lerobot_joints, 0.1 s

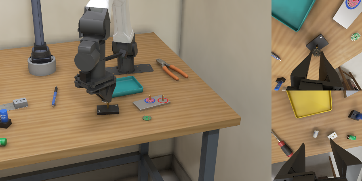R joints 1 29 70 85 91 0, 398 -296 118, -6 -1 -100, -3 100 -1, 75. L joints 26 16 102 61 89 -30, 342 181 52, 1 -3 -100, 84 55 -1, 25. Camera 1540 -6 726, -86 20 -47, 22 97 1
{"right_j1.pos": 1.1, "right_j2.pos": 28.5, "right_j3.pos": 70.2, "right_j4.pos": 84.9, "right_j5.pos": 90.6, "right_j6.pos": -0.4, "right_grip.pos": 100, "left_j1.pos": 26.3, "left_j2.pos": 16.2, "left_j3.pos": 101.7, "left_j4.pos": 61.0, "left_j5.pos": 88.8, "left_j6.pos": -30.5, "left_grip.pos": 33}

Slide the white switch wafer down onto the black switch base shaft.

{"right_j1.pos": 1.1, "right_j2.pos": 28.5, "right_j3.pos": 70.2, "right_j4.pos": 84.9, "right_j5.pos": 90.6, "right_j6.pos": -0.4, "right_grip.pos": 100, "left_j1.pos": 25.3, "left_j2.pos": 14.8, "left_j3.pos": 104.5, "left_j4.pos": 59.0, "left_j5.pos": 88.3, "left_j6.pos": -31.9, "left_grip.pos": 30}
